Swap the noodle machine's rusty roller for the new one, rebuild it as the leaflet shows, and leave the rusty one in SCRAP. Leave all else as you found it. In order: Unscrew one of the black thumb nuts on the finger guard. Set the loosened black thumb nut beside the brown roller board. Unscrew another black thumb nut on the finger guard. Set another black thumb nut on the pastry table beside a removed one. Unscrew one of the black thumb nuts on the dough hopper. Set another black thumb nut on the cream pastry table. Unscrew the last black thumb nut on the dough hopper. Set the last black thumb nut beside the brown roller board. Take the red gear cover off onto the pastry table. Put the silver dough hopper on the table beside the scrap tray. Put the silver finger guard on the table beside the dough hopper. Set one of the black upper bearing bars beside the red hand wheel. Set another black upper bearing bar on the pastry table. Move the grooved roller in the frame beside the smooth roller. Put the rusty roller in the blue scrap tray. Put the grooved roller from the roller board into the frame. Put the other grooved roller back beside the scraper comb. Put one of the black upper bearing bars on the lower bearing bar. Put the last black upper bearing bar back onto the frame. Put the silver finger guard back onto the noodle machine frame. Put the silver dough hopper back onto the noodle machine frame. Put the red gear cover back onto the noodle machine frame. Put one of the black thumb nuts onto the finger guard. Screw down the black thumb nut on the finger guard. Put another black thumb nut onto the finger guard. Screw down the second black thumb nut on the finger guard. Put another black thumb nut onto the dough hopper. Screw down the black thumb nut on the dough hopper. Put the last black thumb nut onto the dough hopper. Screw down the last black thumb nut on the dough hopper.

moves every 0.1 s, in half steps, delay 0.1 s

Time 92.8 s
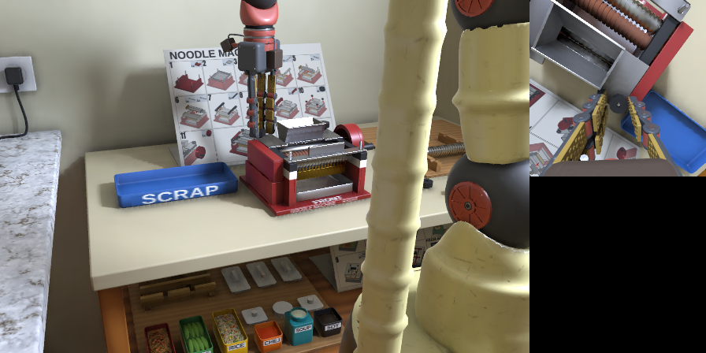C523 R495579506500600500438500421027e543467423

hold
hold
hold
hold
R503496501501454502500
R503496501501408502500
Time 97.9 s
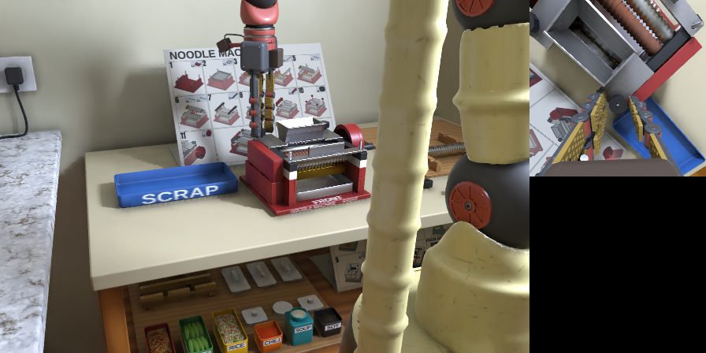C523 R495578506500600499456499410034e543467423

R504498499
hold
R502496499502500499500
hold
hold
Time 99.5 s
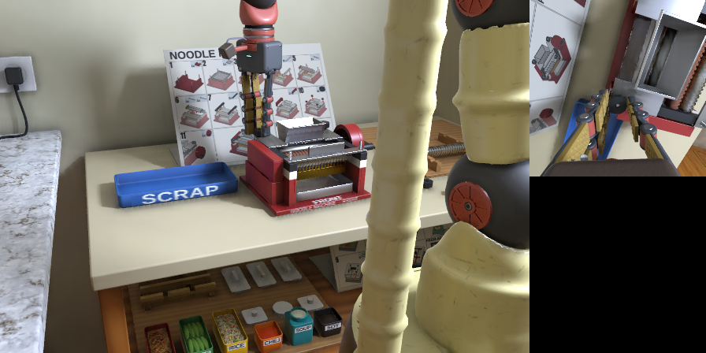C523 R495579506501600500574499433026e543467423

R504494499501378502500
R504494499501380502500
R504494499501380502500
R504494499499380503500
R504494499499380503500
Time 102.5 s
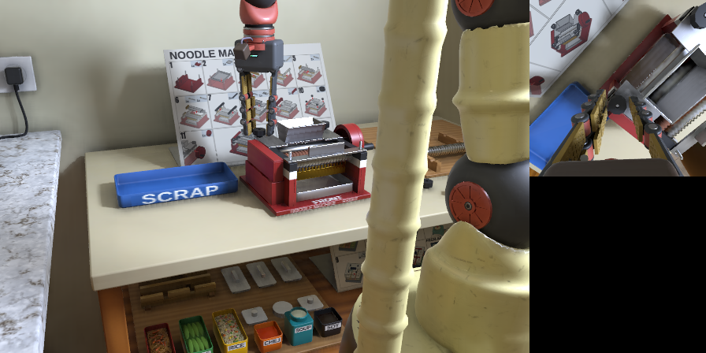C523 R496578506500600500588499453034e543467423

R503498497500620500500
R502498499500620500500
R502498499499618498500
R502496499501618497487
R501496497502618499500
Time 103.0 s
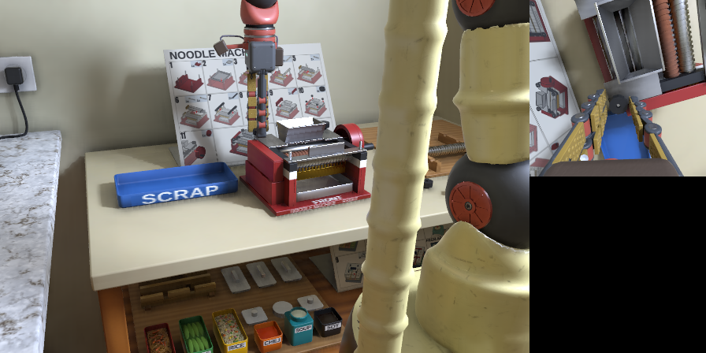C523 R496578506500600499505499400034e543467423

R503496497502612499500
R504496499500574500500
hold
hold
hold
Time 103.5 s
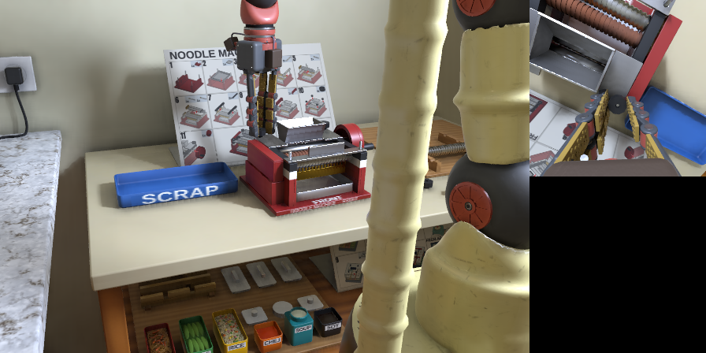C523 R496578506500600499437499423027e543467423

hold
hold
R503496501501454502500
R503496501501408502500
R503496501501382502500
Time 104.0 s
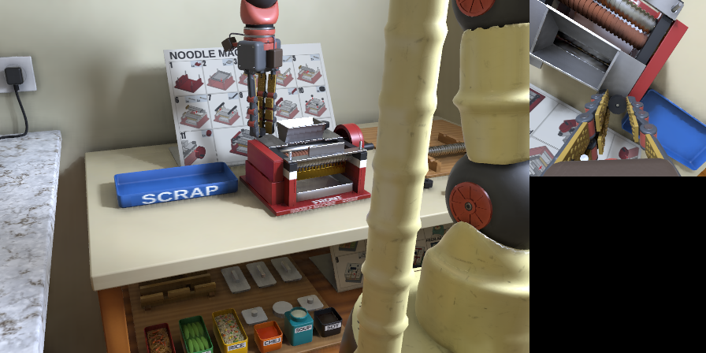C523 R496578506500600499452499412026e543467423

R503496501501380502500
R503496501501378502500
R503496501499378503500
R503496501499378503500
R502496499499378503500
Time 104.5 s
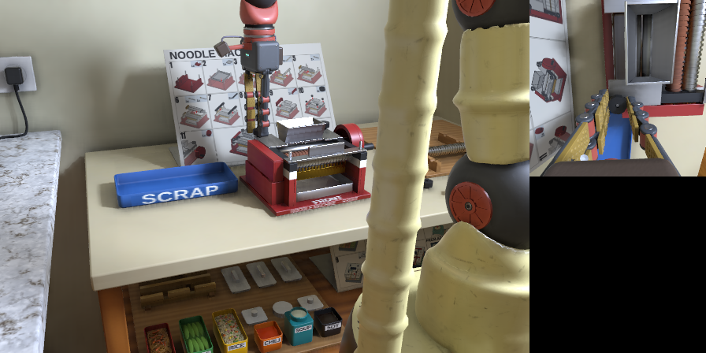C523 R496578506500600499550499413026e543467423

R502496499501378502500
R502496499501378502500
R502496499501380502500
R502496499499380503500
R504496499499380503500
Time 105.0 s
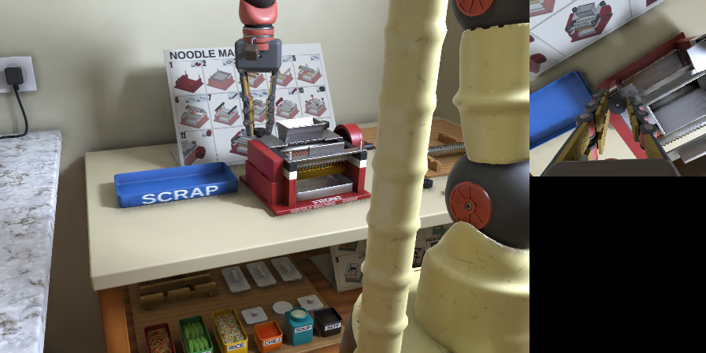C523 R495578506501600500600499499026e543467423

R504496499499380503500
R504496499501382502500
R504496499499382503500
R504496499499380503500
R504496499498380501500
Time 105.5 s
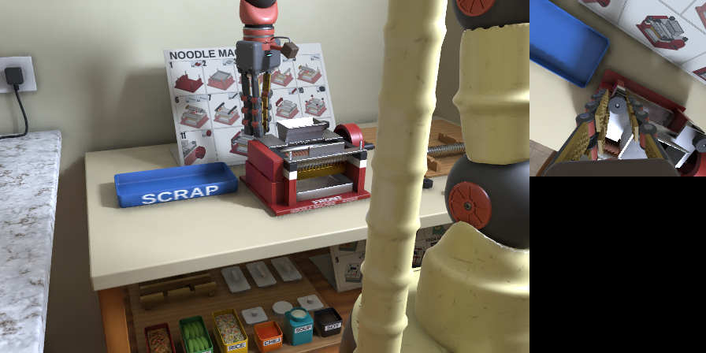C523 R495578506500600500552500585026e543467422

R504496499500380500500
R504496499500382500515
R506496498500382500508
R506496500500388500500
R506496500500426500500
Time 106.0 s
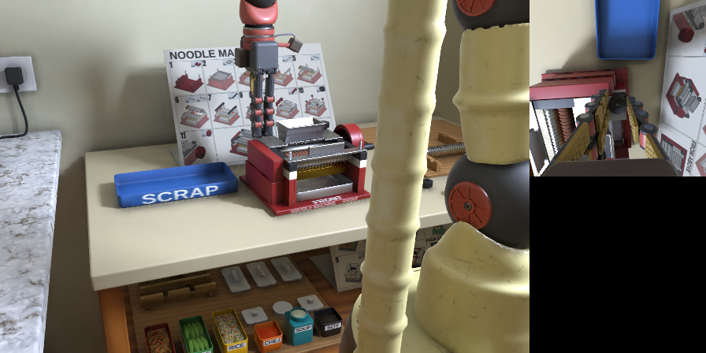C523 R495578506500600500454500589026e543467422

R504496501500476500500
R504496501500540500500
R504496501500588500500
R504496501501616497500
R504496499501622497500
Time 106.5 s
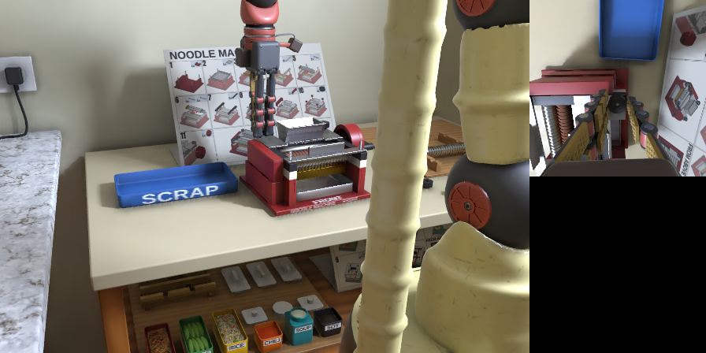C523 R496578506499600500468500595030e544467422

R501496497499620498500
R501498497500620500500
R504498499500620500500
R504498499499620498500
R504496499499618498500
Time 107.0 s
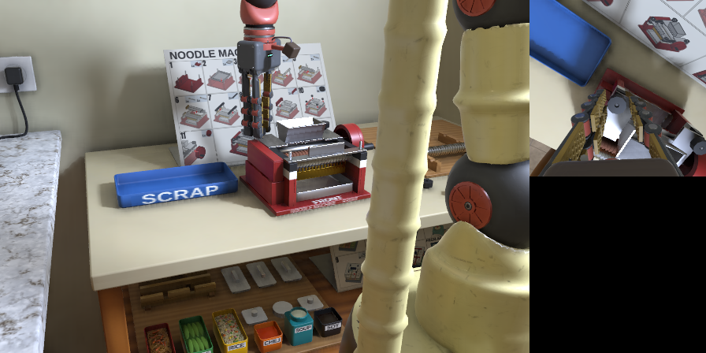C523 R496578506500600500566500575034e543467422

R501496497501618497500
R501496497502618499500
R501496497502620499500
R504496499500620500500
R504496499500620500500
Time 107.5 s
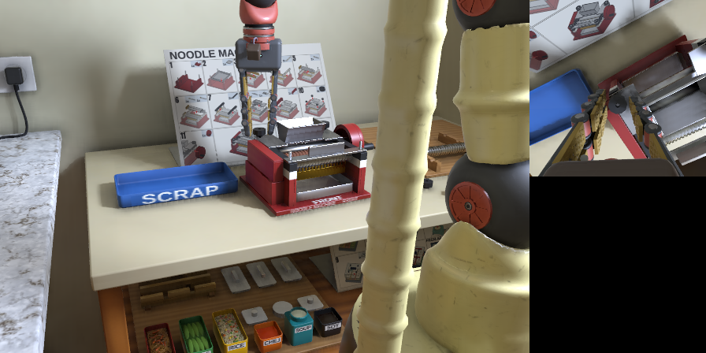C523 R495578506501600500598499482034e543467422

R504496499500618500500
R502498499500618500500
R502498499499620498500
R502496499499620498500
R501496497502618499500
